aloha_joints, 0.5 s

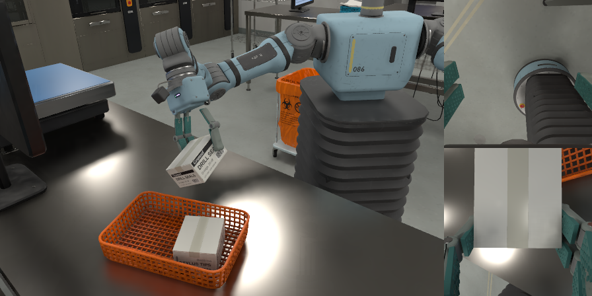R joints 49 63 76 -106 106 35, 443 -490 154, 46 25 -85, -52 -70 -49, 77. L joints 65 0 45 0 -110 0, 552 212 1, 0 0 -100, 0 -100 0, 120. Torso joints 306. Camera 1148 -455 529, -88 1 -47, 3 100 -3
[1.136, 0.000, 0.781, -0.001, -1.917, -0.001, 1.00, 0.848, 1.095, 1.334, -1.854, 1.855, 0.614, 0.64, 0.306]

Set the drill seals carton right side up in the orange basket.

[1.137, 0.000, 0.778, 0.000, -1.916, -0.001, 1.00, 0.941, 0.985, 1.224, -2.206, 1.832, 0.161, 0.57, 0.306]
